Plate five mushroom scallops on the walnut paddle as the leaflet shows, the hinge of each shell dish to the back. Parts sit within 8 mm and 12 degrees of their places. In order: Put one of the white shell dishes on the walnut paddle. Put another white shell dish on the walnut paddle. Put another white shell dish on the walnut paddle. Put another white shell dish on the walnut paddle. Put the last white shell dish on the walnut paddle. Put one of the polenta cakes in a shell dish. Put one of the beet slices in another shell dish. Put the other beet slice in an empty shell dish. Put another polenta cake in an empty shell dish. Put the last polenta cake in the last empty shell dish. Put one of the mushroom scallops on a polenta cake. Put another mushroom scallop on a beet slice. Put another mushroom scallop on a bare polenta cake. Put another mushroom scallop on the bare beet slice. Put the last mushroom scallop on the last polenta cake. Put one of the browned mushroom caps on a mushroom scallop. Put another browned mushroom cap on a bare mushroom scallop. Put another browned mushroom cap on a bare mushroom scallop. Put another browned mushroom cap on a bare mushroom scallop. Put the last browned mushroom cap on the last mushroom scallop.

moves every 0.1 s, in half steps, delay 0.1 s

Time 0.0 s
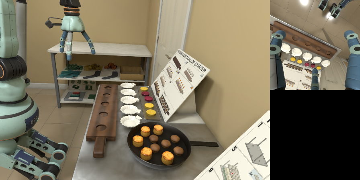C525 R441550439500600500498500600142t500418647i571541647m429541647e359488465

hold
B503498500
B510493500
B520486500
B530479500
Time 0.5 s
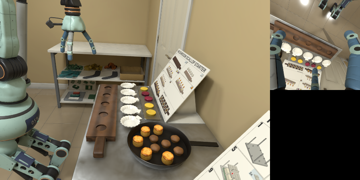C525 R444549437501600500498500600142t500418647i571541647m429541647e360488463

B538473500
B543469499
B546467499
B546467500
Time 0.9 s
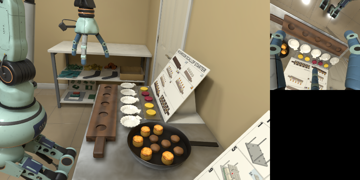C525 R461550425500600500499500600142t500418647i571541647m429541647e376488453

B544469500
B540472500
B534476500
B526481500
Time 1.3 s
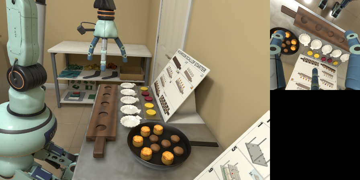C525 R481550412500600500499500600142t500418647i571541647m429541647e396488439

B517488499
hold
hold
hold
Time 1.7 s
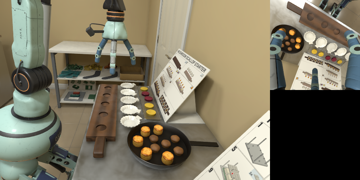C525 R488550407500600500499500600142t500418647i571541647m429541647e405488434

hold
hold
hold
hold
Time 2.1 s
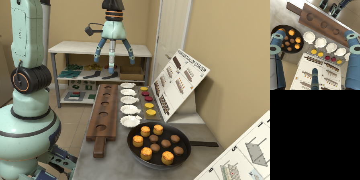C525 R487550408500600500499500600142t500418647i571541647m429541647e404488434

R506522500500504500500t500504500i496498500m504498500
R517546498500508500500t500512500i490494500m510494500
R525572499500514500500i490494500m510494500
R531590500500520500500t500510499i491495499m509495499
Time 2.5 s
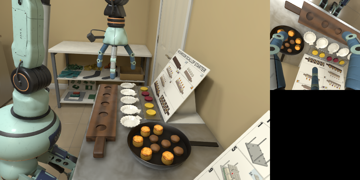C525 R489557407500600500503500600132t500426647i564537647m436537647e406488433

R533596501500526500500t500507500i491495500m509495500
R534600499500528500500t500506500i490495500m510495500
R534600497501528498500t500505500i491495500m509495500
R535600499501528498500t500506500i496498500m504498500
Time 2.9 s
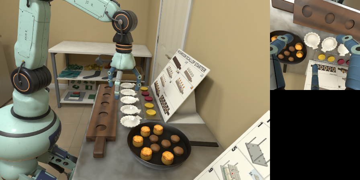C525 R497578407500600500523500597109t500435647i553531647m447531647e416490430

R534598499498526499500t500507500i497498500m503498500
R532590498498522499500t500499500i496497500m504497500
R523570500501516498500t500508501i482489499m518489499
R516548500501512498500t500503500i499500500m501500500
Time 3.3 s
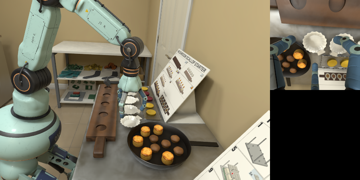C525 R504599407499600500540500592098t500440647i548528647m452528647e430494427

R508522500t500509500i494496500m506496500
R502506501t500500499i509505500m491505500
hold
hold
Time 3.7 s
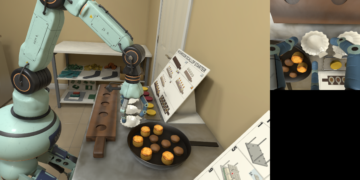C525 R506604407500600500544500590085t500447647i542524647m458524647e434496426

hold
hold
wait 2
R502522499
R504542499
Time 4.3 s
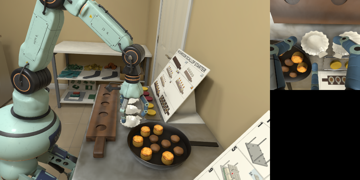C525 R506604407500600500543500590096t500444646i548528647m451528647e434496426

R504542499
R500530500
R498516501
hold
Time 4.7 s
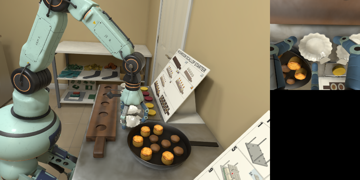C525 R507612407500600500543500590096t500444646i549528647m451528647e438498425

hold
Rt500507500i495497500m505497500
Rt500513500i490494500m510494500
Ri490494500m510494500
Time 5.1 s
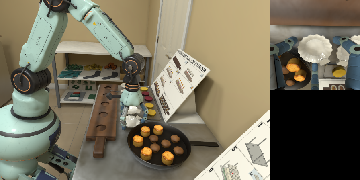C525 R506612407500600500543500590091t500448646i547527647m453527647e439498425

Rt500512500i490494500m510494500
Rt500501500i498499500m503499500
Rt500504499i493496499m507496499
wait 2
R500478500500506500500i494497499m506496499
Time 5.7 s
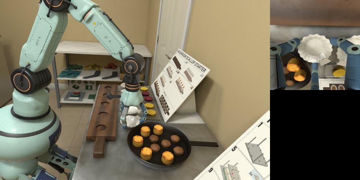C525 R506612407500600500543500590081t500453646i542524647m458525647e439498425

R495454505500514500500
R479444525500524500500
R461448545500532500500
R445462564500536500500
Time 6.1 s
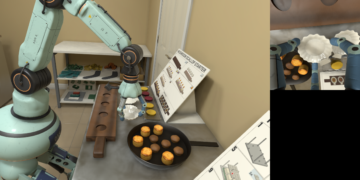C525 R503603411500600500556500583081t500453646i542524646m457524647e433496427

R434478575499536502500
R431488578501536502500
R436494574502536501500
R451498559500536500500
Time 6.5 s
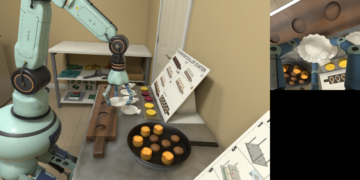C525 R489598427500600500576500565081t500453646i542524646m457524647e417490431

R466500540502534501500
R482500520501520502500
hold
R500500500502500501500
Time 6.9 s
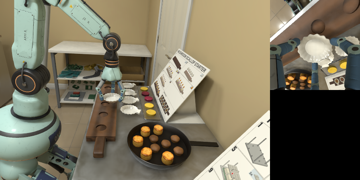C525 R483598434500600499587500549081t500453646i542524646m457524647e410488431

hold
hold
R481504516
R464510532
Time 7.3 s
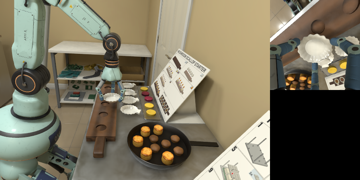C525 R483598434500600500587500549081t500453646i542524646m457524647e410488431

R459520534
R465530530
R479530517
R492524506
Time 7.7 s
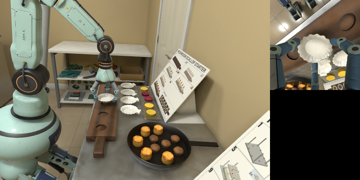C525 R475603441500600500587500549081t500453646i542524646m457524646e407488430

R498520501
R500516500t500504500i496497500m504497500
R500510500t500501500i499499500m501499500
Rt500499500i501501500m499501500
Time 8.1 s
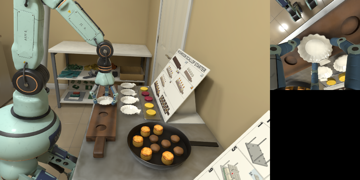C525 R474607442500600500587500549081t500453646i542524646m457524647e409488431

Rt500497500i503502500m497502500
Rt500495500i504502500m496502500
hold
Rt500497500i502501500m499501500
hold
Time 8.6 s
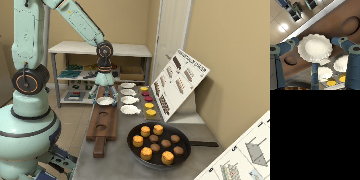C525 R474608442500600500587500549090t500448647i546526647m453526647e409488431

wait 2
R502484501498498499500t500497500i502502500m498501500
R506468508498494499500
R519472528500484500500
R536484549500476500500
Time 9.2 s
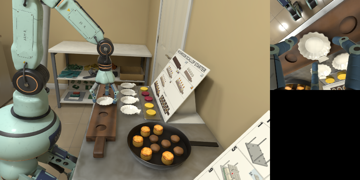C525 R475604442500600500586500551094t500445647i547528647m453527647e407488430

R549496570500470500500
R558504582502466501500
R562508585502464501500
R560508585500464500500
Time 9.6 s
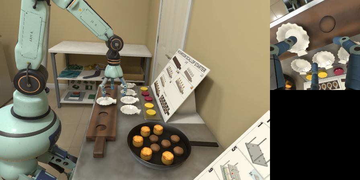C525 R485603456500600500573500568095t500444647i548528647m452528647e418490433

R558508584501466498500
R555508579502468499500
R542506559502472499500
R529506539502478499500
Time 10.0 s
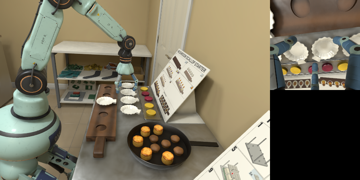C525 R497604475500600499553501585095t500444647i548528647m452528647e432496441

R513502520502488501500
R505500505500496500500
hold
R500500500
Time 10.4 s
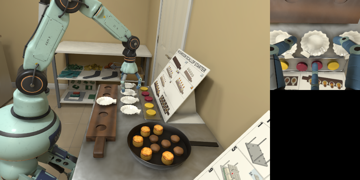C525 R501605480500600500543500590095t500444647i548528647m452528647e436498444

R500502500
R500518500
R498534499
R498534499
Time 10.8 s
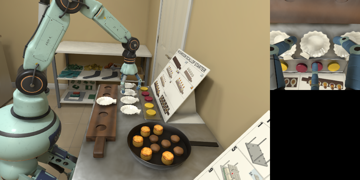C525 R501608480500600500544500590095t500444647i548528647m452528647e437498445

R500528500
R500516500
hold
hold
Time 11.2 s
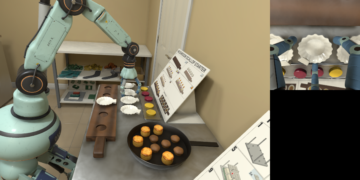C525 R501613480500600500544500590095t500444647i548528647m452528647e440500446

Rt500507500i495497500m505497500
Rt500513500i490494500m510494500
Ri490494500m510494500
Rt500511500i490494500m510494500
Rt500501500i498498500m503498500
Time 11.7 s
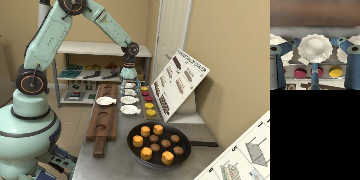C525 R501612480500600500544500590080t500453647i542525647m458525647e439500446

Rt500504499i494496499m506496499
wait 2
R501478498500498500500
R498456493500494500500
R491446473500486500500
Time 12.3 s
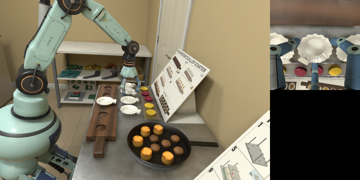C525 R501609480500600500542500591080t500452647i542524647m458524647e439499445

R481448449500478500500
R473462426500474500500
R469478410500470500500
R466490404500466500500
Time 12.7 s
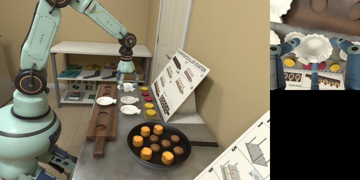C525 R496600467500600500526500596080t500452647i542524647m458524647e429494439

R465496401500466500500
R465498401498466501500
R466498404498466501500
R468498406498468501500
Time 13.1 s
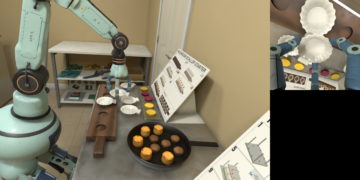C525 R489599445500600501500499600080t500452647i542524647m458524647e418490432

R468498412498470499500
R475498431498474499500
R484498452498478501500
R494500478498488501500
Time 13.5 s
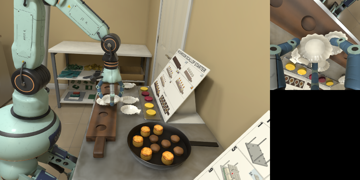C525 R482598428501600501479500598080t500452647i542524647m458524647e410488431

R498500493
hold
hold
R487504480
R475510462
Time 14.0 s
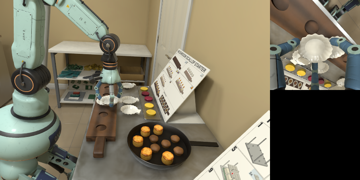C525 R482598427500600500476500597080t500452647i542524647m458524647e409488431

R472522457
R477532465500498500500
R486530477
R494522492
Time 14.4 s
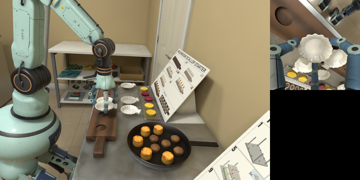C525 R476603418500600500475500597080t500452647i542524647m458524647e408488432

R498520499
R500518500t500504500i496498500m504497500
Rt500501500i499499500m501499500
R500502500t500499500i501501500m499501500
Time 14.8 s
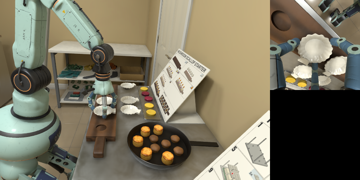C525 R476608417500600500475500597080t500452647i542524647m458524647e411489431

Rt500497500i503502500m497502500
Rt500495500i504502500m496502500
Rt500496500m497502500
hold
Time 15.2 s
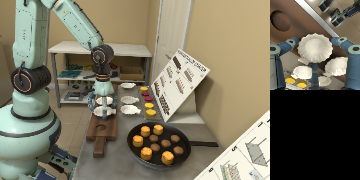C525 R476608417500600500475500597088t500448647i545526647m455526647e412489431

hold
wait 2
R502482501500502500500t500497500i503502500m498501500
R507464504500506500500
R525464513500514500500
